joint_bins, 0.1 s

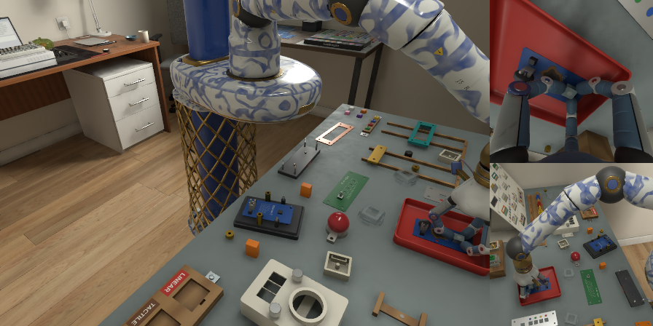R joints 14 77 35 62 -45 54 6, 648 33 6, -1 -1 -100, 94 34 -1, 19, tips 0 -18 133, 15 8 133, -15 9 133. Torso joints 584. Base. Camera 709 -555 480, -65 52 -56, 63 78 -2

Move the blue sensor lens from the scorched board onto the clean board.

128 128 128 128 128 128 128 7 128 130 127 126 127 126 130 127 126 128 128 128 128
